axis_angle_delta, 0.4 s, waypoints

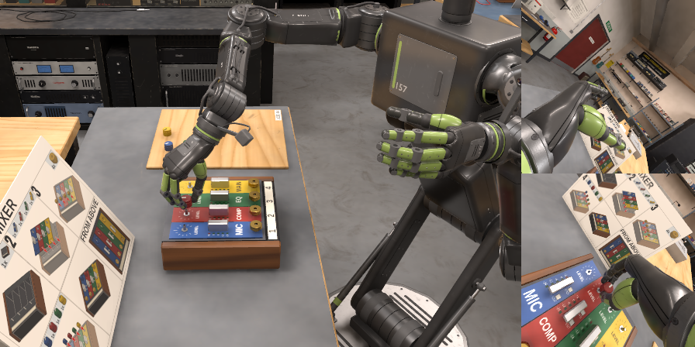R 626 -118 114, 2 -1 -100, 100 -2 2, 15, tips 14 30 124, 24 59 125, 6 63 125, -10 43 56, -22 42 51. L 469 256 419, 63 -77 9, -76 -64 -13, 96, tips 15 12 123, 21 -106 124, 4 -106 125, -13 -107 122, -28 -104 102. Base. Camera 1007 710 782, -47 -69 -55, -83 56 2

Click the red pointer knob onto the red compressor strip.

right position: 0.0 0.0 -0.2; rotation: -0.07 0.15 -0.99 0.8; gripper: 0.1; thumb: 0.1 1.0 -0.3; index: -0.1 -0.5 -0.1; middle: 0.0 -0.6 -0.2; ring: 0.0 0.0 0.0; little: 0.1 -0.1 0.1
left position: 0.0 0.0 0.0
base: 0.0 0.0 0.0
